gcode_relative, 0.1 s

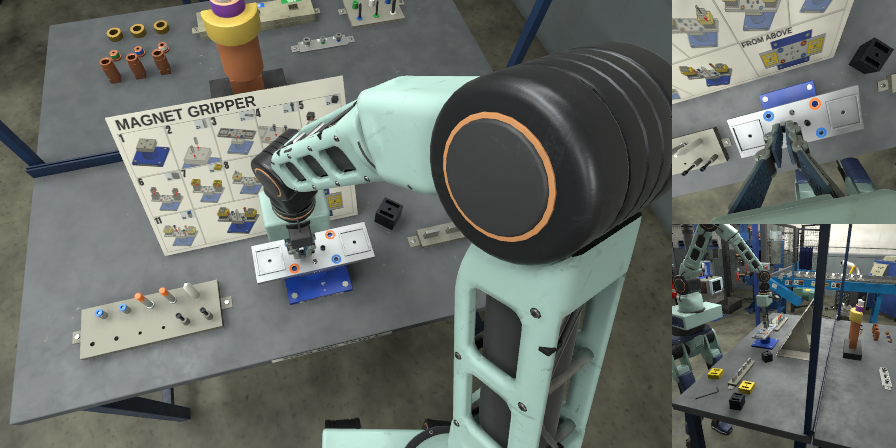R 398 214 117, 4 2 -100, 24 -97 0, 8. Base. Camera 87 145 824, 46 1 -89, 1 -100 0

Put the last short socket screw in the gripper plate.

G91 G1 X0.0 Y0.0 Z0.0 A0.0 B0.0 C0.0 S21.7
